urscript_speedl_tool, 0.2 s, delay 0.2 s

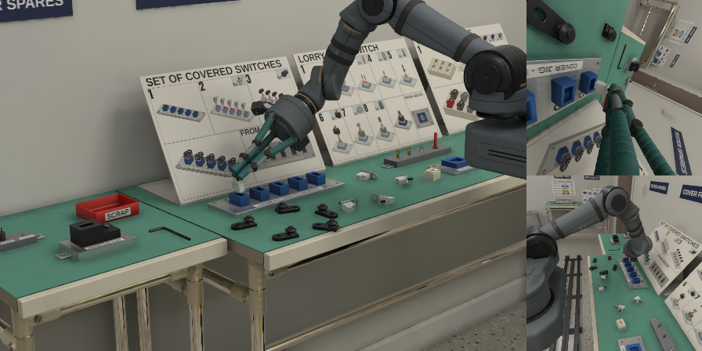R -61 517 1784, -66 53 -53, 34 -42 -84, 6. Base. Camera 601, -1 28 96, 100 2 0

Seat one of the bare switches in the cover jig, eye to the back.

speedl(in_tool([0.009, -0.008, 0.003, 0.03, -0.01, 0.02]), a=5)
rq_move(255)
set_base([0.000, 0.000, 0.00])
